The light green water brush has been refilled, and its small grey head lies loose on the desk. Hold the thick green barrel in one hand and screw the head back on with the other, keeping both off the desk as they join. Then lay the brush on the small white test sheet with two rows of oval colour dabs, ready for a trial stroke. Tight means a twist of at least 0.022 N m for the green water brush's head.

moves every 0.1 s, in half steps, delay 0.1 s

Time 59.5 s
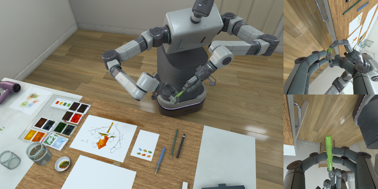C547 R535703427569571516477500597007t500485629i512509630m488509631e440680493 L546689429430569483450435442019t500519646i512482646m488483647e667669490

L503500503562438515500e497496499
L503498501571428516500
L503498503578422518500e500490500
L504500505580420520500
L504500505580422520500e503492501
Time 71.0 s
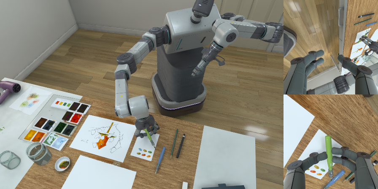C547 R492713375509600501594491534006t500485630i512509630m488509631e468669467 L558672442448584487454459421035t500527645i512475646m488475646e669652494

R487516485497520511500 L499490515506494492500
R491514490498514507500 L499492515504494492500
R495512497497508503500 L500492513504494494500
R499508503 L499494511504496494500
R499504504 L499494509
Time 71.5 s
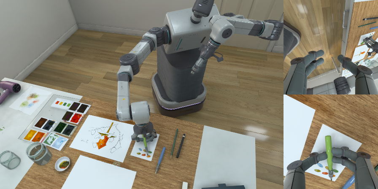C547 R488718371500600498599500516006t500485630i512509630m488509631e470669465 L558671445455589489456467416035t500527645i512475646m488475646e666648494

R501500504 L500496506501498497500
hold
hold
hold
Rt500508495i500494498m500495498
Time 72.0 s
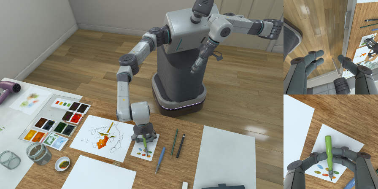C547 R488718371500600498599500517006t500485630i512509630m488509631e470669465 L557671446456589490456469416035t500527645i512475646m488475646e665647494

Rt500500501i500499500m500499500
Rt500499500i500501500m500501500
Rt500498499i500501499m500501499
Rt500498499i500502499m500502499
Rt500498499i500503499m500503499
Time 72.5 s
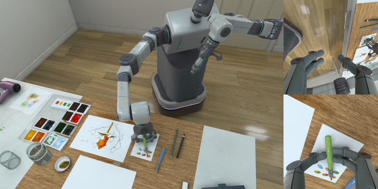C547 R488718371500600498599500517010t500483631i512510631m488510631e470669465 L557671446456589490456469416035t500527645i512475646m488475646e665647494

Rt500493500i500511500m500511500
Rt500488500i500515500m500515500
Rt500492500
Ri500507500m500507500
hold
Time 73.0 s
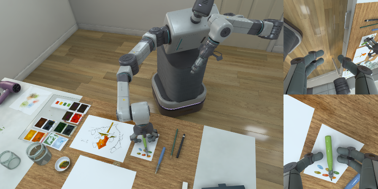C547 R488719371500600498599500517035t500472630i512524630m488525631e470669465 L557671446456589490456469416035t500527645i512475646m488475646e665647494

Rt500501499
Rt500501500
hold
hold
R501494504
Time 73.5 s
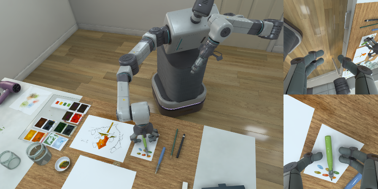C547 R488718371500600498599500517036t500473630i512526630m488526631e470669465 L557671446456589490456469416035t500527645i512475646m488475646e665647494

R501486504
R501472504
R503456508
R504440513
R504432520
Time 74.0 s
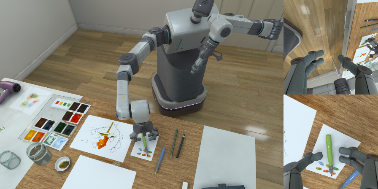C547 R488714371500600498599500517035t500473630i512526630m488526631e470668465 L557671446456589490456469416035t500527645i512475646m488475646e665647494

R504432526
R504436530
R505442534502500499500
R507450534
R505464528
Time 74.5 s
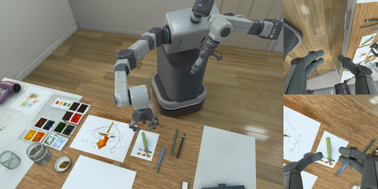C547 R489697378501600498599500517035t500473630i512526630m488526631e466661469 L557671446456589490456469416035t500527645i512475646m488475646e665647494

R504476520
hold
hold
hold
hold
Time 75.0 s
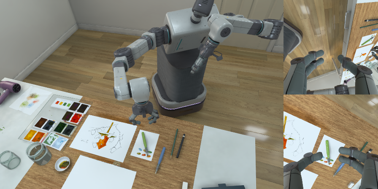C547 R489693381501600499599500517035t500473630i512526630m488526631e465661470 L557671446456589490456469416035t500527645i512475646m488475646e665647494

hold
hold
hold
hold
hold
